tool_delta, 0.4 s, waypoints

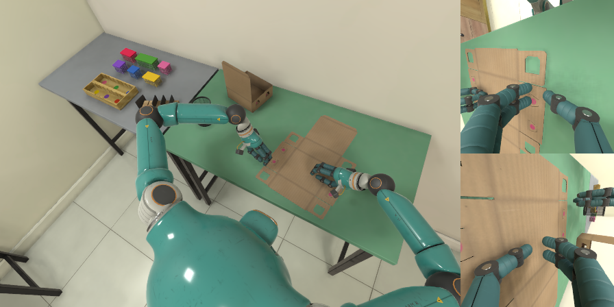R 225 885 435, -61 61 51, -47 -79 39, 15, tips 0 -16 145, 12 16 147, -12 16 147. L 23 870 506, 37 88 -31, -68 48 55, 16, tips 0 17 146, 12 -16 147, -12 -16 147. Base. Camera 1811, -11 84 53, 99 13 0

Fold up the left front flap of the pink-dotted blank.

R501492505501501501521t500480504i500500500m500500500 L530502514500500499500t500500500i500500501m500500501 B500500500
